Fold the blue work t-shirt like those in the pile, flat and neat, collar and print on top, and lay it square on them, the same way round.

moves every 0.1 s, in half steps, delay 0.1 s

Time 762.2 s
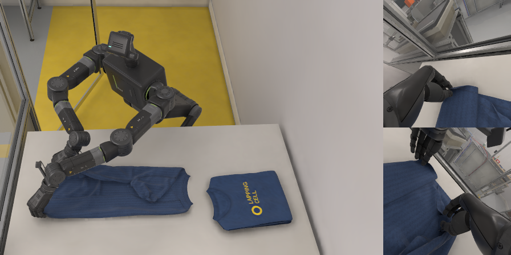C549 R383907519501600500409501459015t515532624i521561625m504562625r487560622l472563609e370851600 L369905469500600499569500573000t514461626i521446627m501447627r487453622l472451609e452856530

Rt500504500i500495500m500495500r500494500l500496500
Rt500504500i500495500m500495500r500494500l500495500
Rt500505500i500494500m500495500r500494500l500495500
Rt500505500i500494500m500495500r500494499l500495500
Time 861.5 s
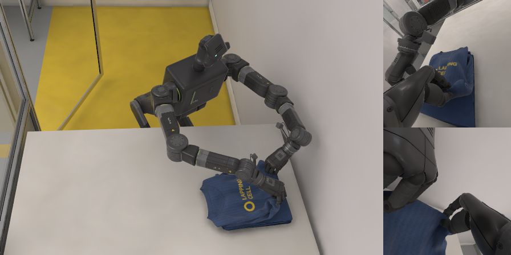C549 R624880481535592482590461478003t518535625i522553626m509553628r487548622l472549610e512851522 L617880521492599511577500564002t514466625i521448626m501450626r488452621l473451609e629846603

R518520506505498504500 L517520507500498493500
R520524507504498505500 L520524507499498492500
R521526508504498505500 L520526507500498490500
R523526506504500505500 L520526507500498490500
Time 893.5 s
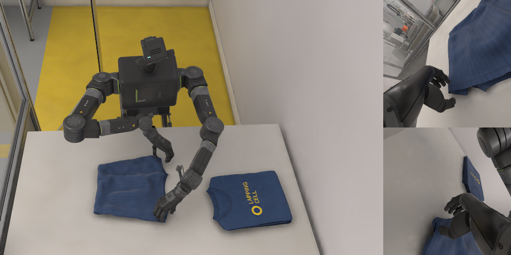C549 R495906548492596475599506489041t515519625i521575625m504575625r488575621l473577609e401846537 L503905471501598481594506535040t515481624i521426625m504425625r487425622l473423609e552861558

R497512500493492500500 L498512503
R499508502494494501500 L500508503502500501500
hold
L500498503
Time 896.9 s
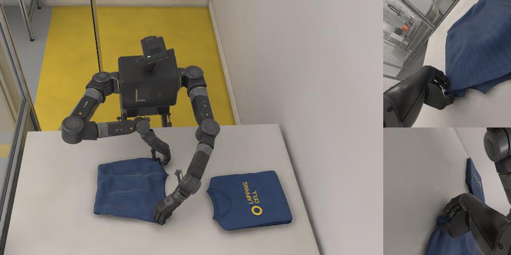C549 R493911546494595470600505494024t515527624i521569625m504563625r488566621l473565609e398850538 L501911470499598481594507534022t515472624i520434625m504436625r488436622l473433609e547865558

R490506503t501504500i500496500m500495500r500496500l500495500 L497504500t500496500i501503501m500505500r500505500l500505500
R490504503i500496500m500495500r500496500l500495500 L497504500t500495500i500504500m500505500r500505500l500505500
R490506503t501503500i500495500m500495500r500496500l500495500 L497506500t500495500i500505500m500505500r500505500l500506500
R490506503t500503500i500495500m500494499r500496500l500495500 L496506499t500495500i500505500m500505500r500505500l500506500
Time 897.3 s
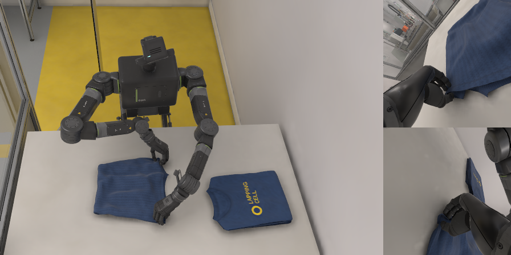C549 R492911547494595470600505494015t515532624i521565625m504557626r488561621l472559609e397850538 L500911469499598481594507535011t515467624i521439625m504442626r487443622l473439609e545864557

Rt500503500i500495500m500494499r500496500l500495500 L497504500t500495500i500504500m500506500r500505500l500506500
R493504503t500503501i500495500m500495500r500496500l500495500 L499504502t500495500i500505500m500506500r500505500l500506500
Rt501504500i501495500m500495500r500496500l500495500 Lt500494499i500505500m500506499r500505500l500506500
R496506502t501505500i501494500m500495500r500496500 Lt500493500i500505500m500505499r500504500
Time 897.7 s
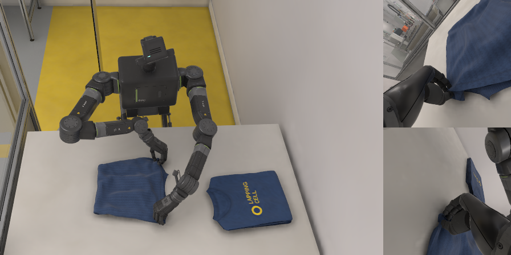C549 R491911547494595470600505494006t514535624i520560626m504552626r488556621l472552609e396850538 L499911469499598481594507535001t515463625i521444625m504448626r487449622l473447610e544864557

R498506503502500501500t501506500i500494500m500495499r500496500 Li500502500m500502499
Rt500506500i500494500r500495500 Lt501482494i500509497m501506497
Rt500503499i500493499r500495500 Lt503469486i499516493m501511494
Ri500492498 Lt505462480i498521490m501514493
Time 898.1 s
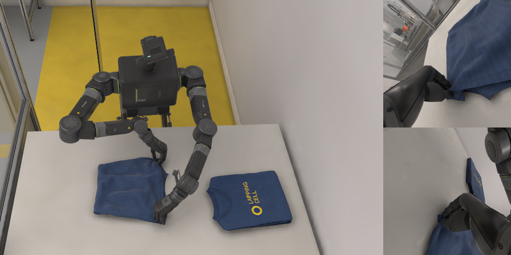C549 R491911547494595470600505494001t515536626i521555626m504550627r488551622l472549609e396850539 L499910469499598481594507535000t515461626i521446626m504448627r487453622l473451610e544864557

Rt502517494i499491496m501493496 Lt504465481
Rt503530489i498486494m501490495
Rt505540481i498481491m501488493 Li497520491
hold
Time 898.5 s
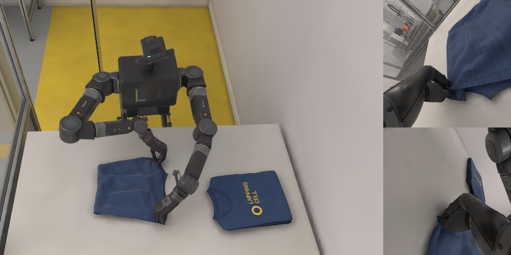C549 R490911547493595470600505494000t514537625i520552626m504550627r488547622l472549609e396850539 L499910469500598481594507535000t516457625i523446626m506451626r487453622l473451610e544864557

hold
R499506502
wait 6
R502504501 L504502501
R506500502503502500500 L508500503500498500500
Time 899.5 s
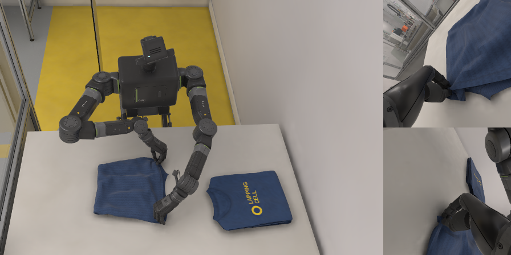C549 R490911547493595470600505494000t515538625i521553626m506550627r488547622l472549609e396850539 L499911469500598481594507535000t515457624i520446626m506451626r487453622l473451610e544864557

R510496503506504499500 L514496505502496501500
R516492502506506499500 L518494506500494503500
R520488502507506497500 L523490506500494503500
R525488503507508497500t504530487i498484493m499489494 L526490509500494503500
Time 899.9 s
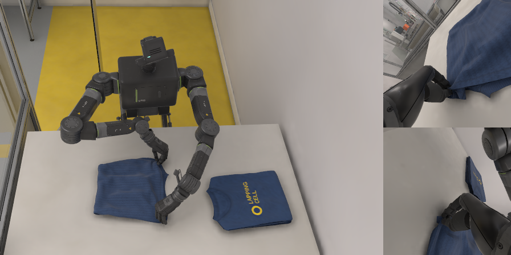C549 R492910547493596474599505491000t514539625i521553626m506550627r488547622l472549609e397850538 L501910469499598482593508537000t515457624i520446626m506451626r487453622l473451610e547864558

R528492503507508497500t503522491i499488495m499491495 L530490509500494503500
R532496503504506498500t503520493i499489496m499492496 L533494509502494501500
R536496504504506498500t503520493i500489496 L537496507502494501500
R538496505504506498500 L536498509502494501500
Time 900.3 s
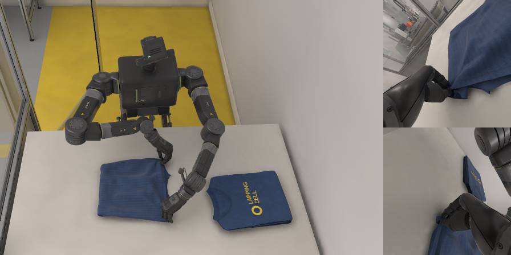C549 R498909547493597478599504486000t514538625i521553626m503550627r488547621l472549609e402850537 L507909470499598483591508541000t515457624i520446626m506451626r487453622l473451610e553865559

R539498504505508496500 L539498508502494501500
R538498505505508496500 L540498509502494501500
R538498505504506498500 L539496508500492503500
R538498505504506498500 L540496509500492503500
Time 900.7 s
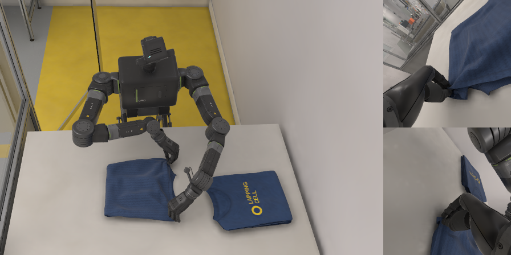C549 R506908548494598482598502481000t513539625i522552626m503550627r488547621l472549609e410851535 L515909472498599484589509545000t515457624i520446626m506451626r487453622l473451610e559865561

R541498505504506498500e540500497 L539496508502494501500
R541498505504508498500 L540498507502494501500
R540498507504508498500 L540498507502494501500
R540498507504506495500 L540498507502494501500e522494511
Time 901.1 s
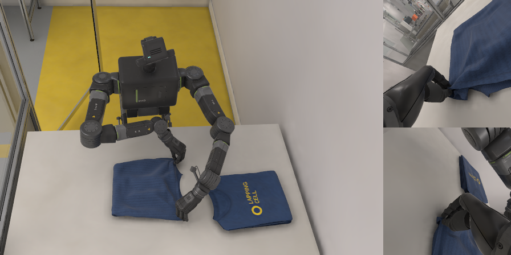C549 R514908549494599485597502477000t513539625i522552626m503550627r488547621l472549609e418851535 L523909473498599484587510549000t515457624i520446626m506451626r487453622l473451610e564866564

R540498507504506495500 L540498507502494501500e520494510
R537498507504506498500 L538496505500494500500e517498510
R534498507504506498500 L535496506500494500500e513502509
R530498507 L528498506502494501500e510500507
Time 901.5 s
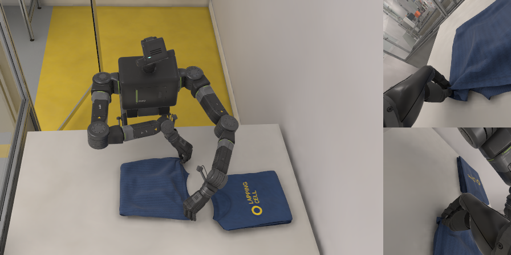C549 R522908550495599488596501473000t513539625i522552626m503550627r488547621l472549609e426853535 L531908473498599485584510553000t515457624i520446626m506451626r487453622l473451610e569865566

R525498506501504498500 L524498505
R519498504501504498500 L519498504500496500500
R515498503501504498500 L515496503
R509498504501502498500 L510498503500498500500
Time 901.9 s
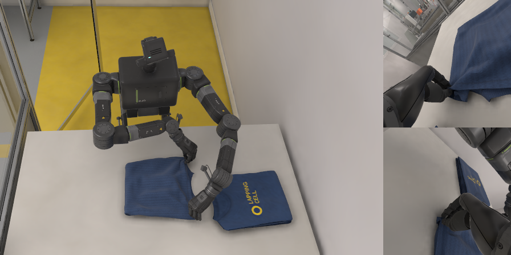C549 R527908551496599490595501470000t513539625i522552626m503550627r488547621l472549609e431853536 L536908474498599485583510555000t515457624i520445626m506451626r487453622l473451610e572865568

R505498504
hold
hold
hold
hold
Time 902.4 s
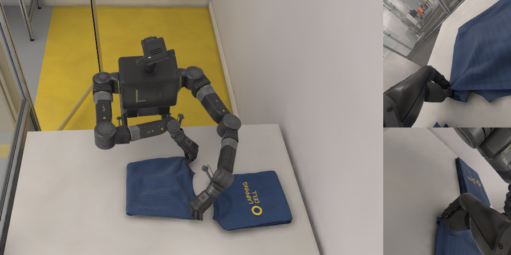C549 R529908551496599490595501470000t513539625i522552626m503550627r488547621l472549609e433854536 L537909474497599486583510556000t515457624i520445626m506451626r487453622l473451610e572865568

hold
R497500500
R496500499 L496496502
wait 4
R496494502 L496492502
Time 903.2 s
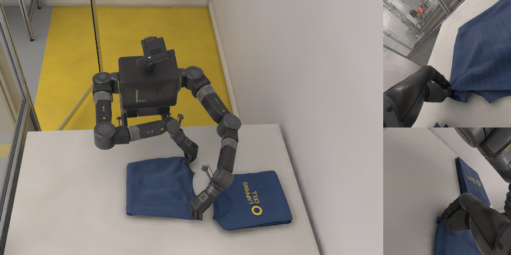C549 R528909551496599490595500470000t513539625i522552626m503550627r488547621l472549609e432854536 L537908474498599486583510556000t515457624i520445626m506451626r487453622l473451610e572865568

R493488503501502498500 L493488503
R489480502 L489480502499498502500
R484474501501502498500 L487476501500498503500
R483468500500502497500 L484468501500498503500
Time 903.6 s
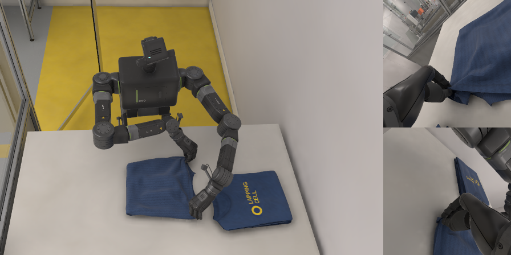C549 R527906551497600491595500469000t513539625i522552626m503550627r488547621l472549609e431853536 L536906474497599485582511556000t515457624i520445626m506451626r487453622l473451610e572865568

R481464499500504497500 L480464500500498503500
R478462499502504497500e478476499 L477460501499498504500
R477460501502504497500 L477458501
R478458499502504497500 L477458501500498503500
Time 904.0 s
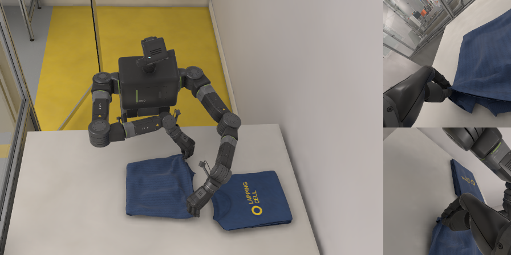C549 R524900550499600491594498466000t513539625i522552626m503550627r488547621l472549609e427850535 L532899474495599485581513557000t515457624i520445626m506451626r487453622l473451610e572862567

R479460502501504498500 L478460499500498503500
R481464499500504497500 L480464500499498504500
R483468500501504498500 L483468500
R486476499 L486476502
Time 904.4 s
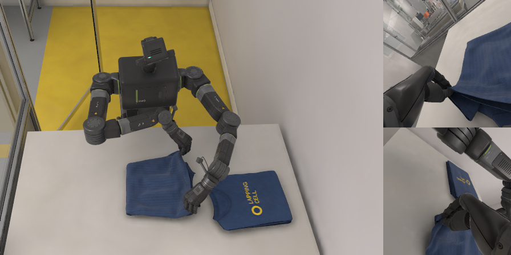C549 R520892550500600492593497464000t513539625i522552626m503550627r488547621l472549609e423846535 L528892473492599485580515558000t515457624i520445626m506451626r487453622l473451610e571859566

R490482500501502498500 L492482501
R493490503 L496490502
hold
hold
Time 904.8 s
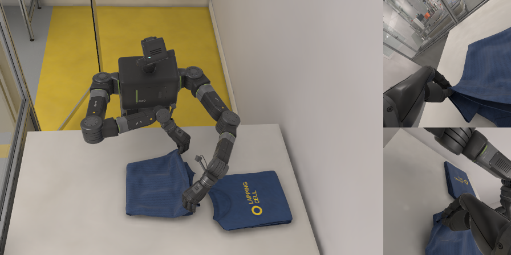C549 R518889550501600493593496463000t513539625i522552626m503550627r488547621l472549609e421844535 L527890473492599485580515558000t515457624i520445626m506451626r487453622l473451610e570858566

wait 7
R494494501 L493492503499498502500
R490488500500502500500 L489486502
R483478500500504497500 L482478502499498504500
R476472500500506497500 L476472500
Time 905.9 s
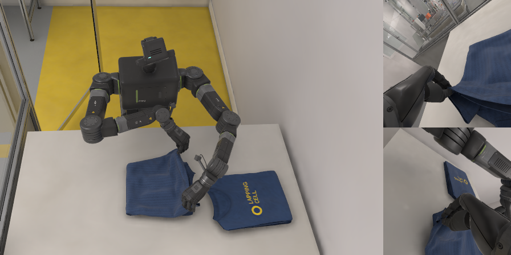C549 R518888550501600493592496462000t513539625i522552626m503550627r488547621l472549609e420844535 L526888473491598485579516559000t515457624i520445626m506451626r487453622l473451610e570858566

R470466498501508498500 L470466501498500503500e489482495
R464460499501508498500 L466458500496498505500
R458454497501510496500 L458452499497498508500
R451450496501510496500 L451450499497498508500
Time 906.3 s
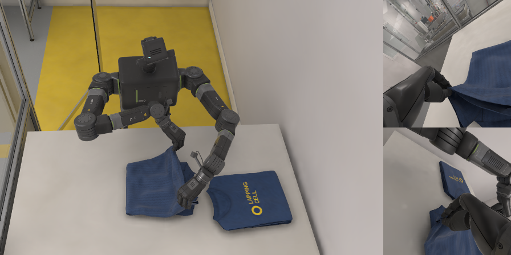C549 R512881549503600493590495457000t513539625i522552626m503550627r488547621l472549609e415841536 L520881473488598483578519559000t515457624i519445626m506451626r487453622l473451610e569855565

R447448494502510497500 L448448497497498508500
R446450496502510497500e449476515 L448448497497496508500
R446452496502512497500e444478516 L447452498497496508500
R447454498502512497500e447478518 L448452500494496508500
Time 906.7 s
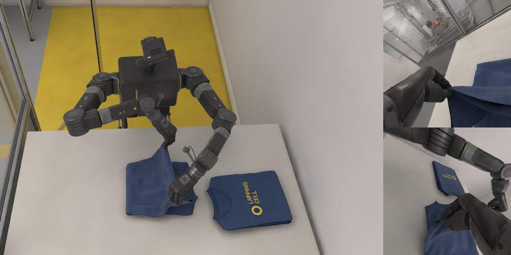C549 R501872548505600494587493451000t513539625i522552626m503550627r488547621l472549609e404837538 L510872471483597482576525560000t515457624i519445626m506451626r487453622l473451610e565851563

R446456496502512497500 L447454498494498508500
R445456495500512497500 L448458497497498508500
R445456495500512497500 L444456496497498508500
R442458498500514500500 L442458498494498508500
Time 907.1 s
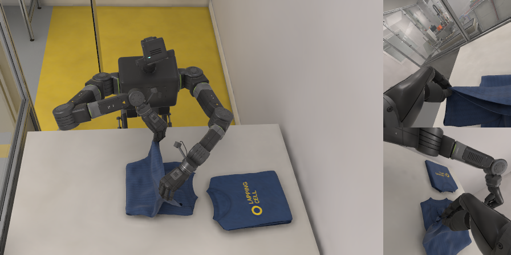C549 R491863547507600494582491443000t513539625i522552626m503550627r488547621l472549609e393833542 L499863471479595479573530561000t515457624i519445626m506451626r487453622l473451610e560848561

R442460498500514500500 L442460498494498508500e469480492
R442462498500514500500 L444460499495498506500
R441464497500514500500 L442460498497496508500
R439464495500514500500 L440464498497498508500
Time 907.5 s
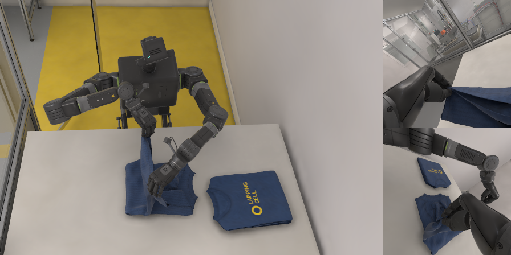C549 R479856546507600493576490436000t513539625i522552626m503550627r488547621l472549609e383831547 L487855470474593476571535561000t515457624i519445626m506451626r487453622l473451610e554843560

R444466496500512500500 L444466496494498508500
R448468497499512502500 L448470497495498506500
R452474498499510502500 L454474499495498506500
R457476498500510500500 L458476499496498505500
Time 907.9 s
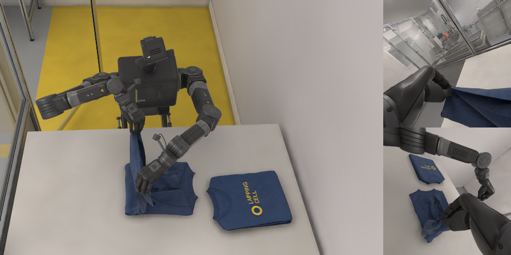C549 R467850545507599492570490429000t513539625i522552626m503550627r488547621l472549609e374830553 L476849468470592473568540561000t515457624i519445626m506451626r487453622l473451610e546841558

R466482500500508500500 L466480500496498505500
R473484500500506500500 L473484500
R480488500500504500500 L479488502498500503500
R486490499499504502500 L486490502
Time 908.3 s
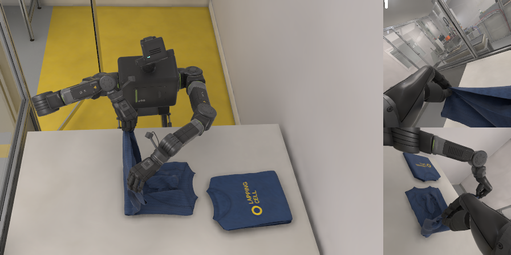C549 R460846544507599492567489426000t513539625i522552626m503550627r488547621l472549609e369831557 L469846468468590471567543561000t515457624i519445626m506451626r487453622l473451610e540839557

R492494501 L493494503
hold
R500498503500500500500
R503498502
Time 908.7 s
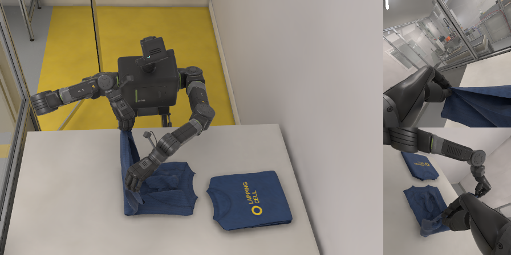C549 R459846544506599492566489425000t513539625i522552626m503550627r488547621l472549609e367831558 L467845468467590471567544560000t515457624i519445626m506451626r487453622l473451610e539839557

hold
hold
hold
R505496504 L505496504
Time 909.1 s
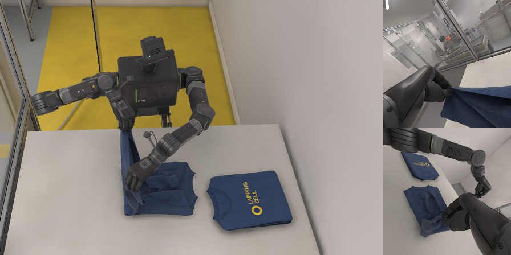C549 R459846544507599492566489425000t513539625i522552626m503550627r488547621l472549609e367831558 L467845468467590471567544560000t515457624i519445626m506451626r487453622l473451610e539839557

hold
hold
R503498502 L502498504
hold
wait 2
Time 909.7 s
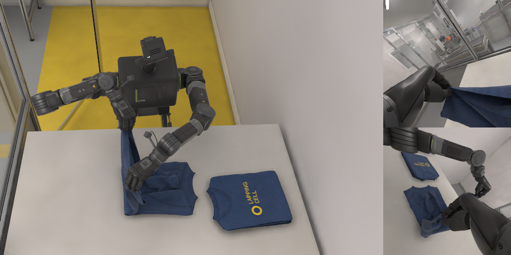C549 R459846544507599492566489425000t513539625i522552626m503550627r488547621l472549609e368831558 L468845468467590471567544560000t515457624i519445626m506451626r487453622l473451610e539839557

L503498502499498502500
B500500499
R505498504e495496504 L508498503 B500500498
R508498503500498500500 L510496503 B500500497
R509496501 L515496503500498500500 B500500496
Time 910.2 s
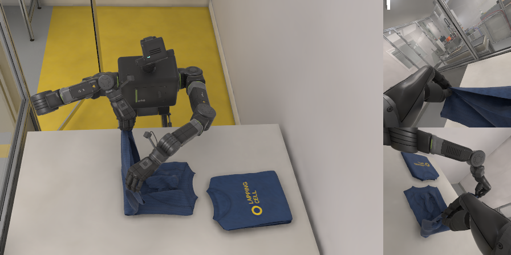C549 R459846544507599492565489425000t513539625i522552626m503550627r488547621l472549609e367830559 L468846468467590470566544561000t515457624i519445626m506451626r487453622l473451610e540839557

R510498500500498500500 L518496503 B500500494
R512498501500498500500 L520498502500496500500e515494503 B500500493
R513498502500496500500 L522498504500496500500 B500500492
R516498502500496500500 L525496503500496500500 B500500491
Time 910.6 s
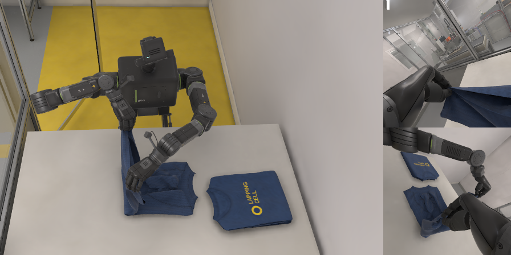C549 R459846544507599492565490425000t513539625i522552626m503550627r488547621l472549609e367830560 L468846467467590471566544561000t515457624i519445626m506451626r487453622l473451610e541839556

R517498500500496500500 L529496504500496500500 B500500490
R520498500500494500500 L533498502500494500500 B500500489
R520498500500494500500 L536498501500494500500 B500500487
R522498501500494500500 L538498503500494500500 B499500486
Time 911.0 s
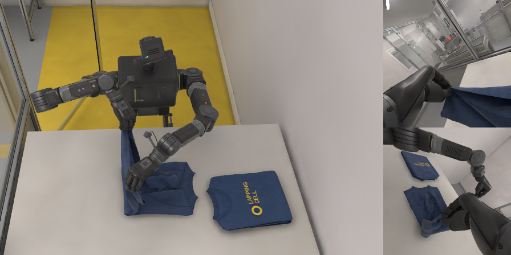C549 R459846544507599492566490425000t513539625i522552626m503550627r488547621l472549609e367829561 L468845468467590470566544561000t515457624i519445626m506451626r487453622l473451610e543839555

R523496499498494499500 L539496504500494500500 B499500486
R524496500497494500500 L544496504499494502500 B500500485
R527498500500492500500 L548496502499492502500 B500500483
R528500498500492500500 L549500501500492500500 B500500483
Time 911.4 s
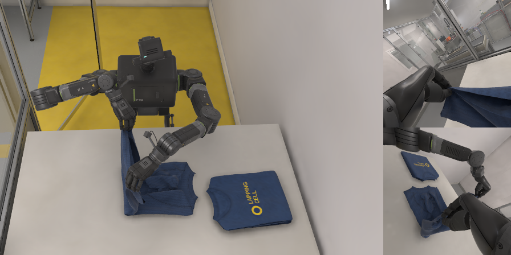C549 R459845544507599491565489425000t513539625i522552626m503550627r488547621l472549609e366829564 L468845468467590470566544560000t515457624i519445626m506451626r487453622l473451610e545839553

R528498498500492500500 L550498502500492500500e537494510 B500500482
R530496499500492500500 L552496503500492500500 B500500481
R533498499500492500500 L555496503500492500500 B499500480
R533498499500490500500 L555496503500490500500 B499500480
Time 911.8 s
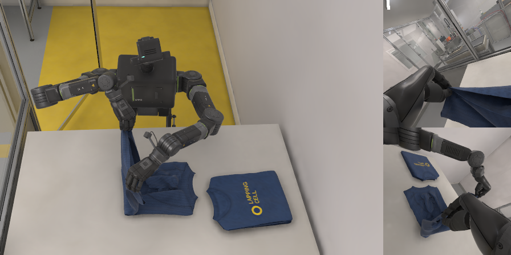C549 R459846544507599492565490425000t513539625i522552626m503550627r488547621l472549609e366828566 L468846467467590470566544561000t515457624i519445626m506451626r487453622l473451610e549839551

R533498499500490500500 L558498502500490500500 B500500479
R533498499500490500500 L559496503500490500500 B500500478
R534498497500490500500 L560498502500490500500 B500500478
R536498499498490499500 L562498503500490500500 B500500478
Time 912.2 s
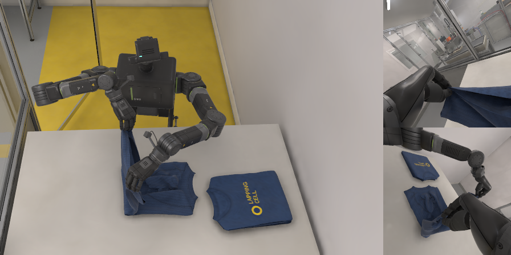C549 R459846544507599492566490425000t513539625i522552626m503550627r488547621l472549609e366828569 L468845468467590470566544561000t515457624i519445626m506451626r487453622l473451610e551840549

R536496499498490499500 L562498503500490500500 B500500477
R536498499500490500500 L563498501500490500500e543500516 B499500476
R536498499500490500500 L565496503500490500500e543496516 B499500476
R537498497500490500500e527494483 L565496503500490500500e545498520 B500500476
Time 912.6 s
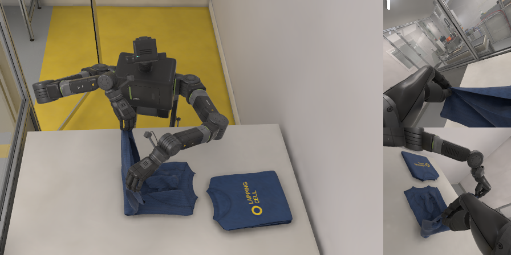C549 R459846544507599492566489425000t513539625i522552626m503550627r488547621l472549609e366827573 L468846468467590470566545561000t515457624i519445626m506451626r487453622l473451610e554840546

R537498497500490500500 L565496503500490500500 B500500476
R537498497500490500500 L565500503500488500500 B500500476
R536500499500488500500 L566500504500488500500 B499500476
R537496497498488499500 L566496504500488500500 B499501475
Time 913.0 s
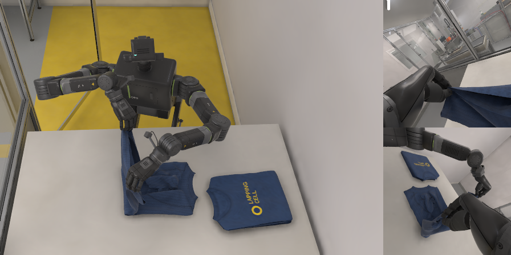C549 R459846544507599492565490425000t513539625i522552626m503550627r488547621l472549609e366826577 L468845468467590470566545561000t515457624i519445626m506451626r487453622l473451610e556840544

R537496500498490499500 L565496503501490498500 B500501475
R538498498498490499500 L565496503501490498500 B500500475
R537500497500490500500 L564498500500490500500e544498524 B500500476
R534500497500488500500 L562498503500490500500e546498526 B500500476
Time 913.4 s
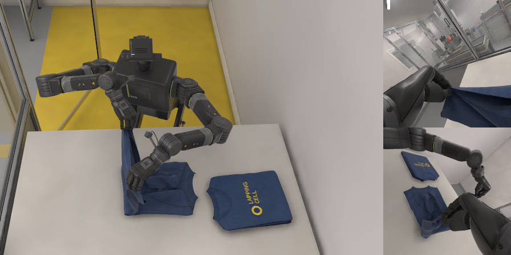C549 R460845544507599492565489425000t513539625i522552626m503550627r488547621l472549609e367826581 L468845468467590471566544561000t515457624i519445626m506451626r487453622l473451610e557841541

R536496499500488500500 L564494504500488500500e542502523 B500500476
R534498500500490500500 L562498503500488500500 B499500477
R533496499498490499500 L560496502500490500500 B499500477
R533498499498490499500 L561496505500490500500 B500500477
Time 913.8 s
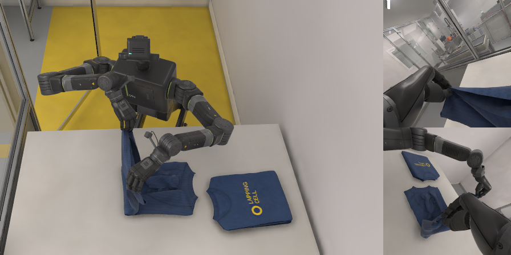C549 R460846544507599492566490425000t513539625i522552626m503550627r488547621l472549609e368826585 L468845467467590470566544561000t515457624i519445626m506451626r487453622l473451610e559842540

R531498498500490500500 L556498504500490500500 B500500478
R531498498500490500500 L556498501500490500500 B500500479
R530498499500492500500e523496485 L555498503501492498500 B500500479
R530498499500492500500e523492489 L554496504498492499500 B499500479
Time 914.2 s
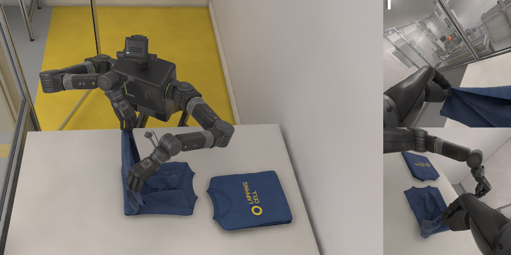C549 R460846544507599492566490426000t513539625i522552626m503550627r488547621l472549609e369826588 L469846467467590470565545561000t515457624i519445626m506451626r487453622l473451610e559843538

R529498501498492499500e522496486 L551496505498492499500 B499500480
R529498501498492499500e521502485 L552496503500490500500 B500500481
R526496499500492500500 L548494502500492500500 B500500482
R524498498500492500500 L544498500500492500500 B500500483
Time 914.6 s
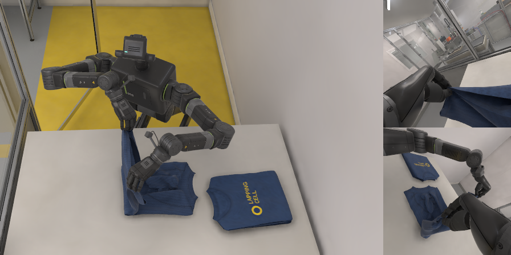C549 R460846544507599491565489425000t513539625i522552626m503550627r488547621l472549609e370825592 L469845468467590470566545561000t515457624i519445626m506451626r487453622l473451610e560845537

R524498500500492500500 L542498503500492500500 B500500484
R523498502498492499500 L539498504500492500500 B500500485
R522496501500494500500 L538498503500494500500 B500500485
R519496501500494500500 L535496503500494500500 B499500486
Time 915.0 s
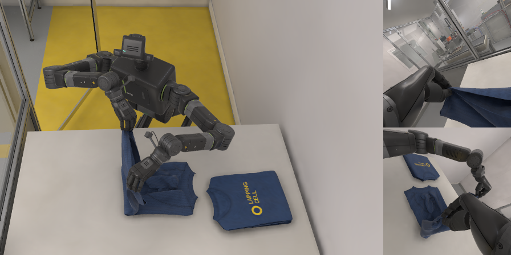C549 R460846544507599492566490426000t513539625i522552626m503550627r488547621l472549609e371826595 L469845468467590470565545561000t515457624i519445626m506451626r487453622l473451610e560846536

R517498500500494500500 L532496503 B499500488
R516498502 L531496505500496500500 B500500489
R514498501498496499500 L528496503500494500500 B500500490
R513498499500496500500 L522498501 B500500491
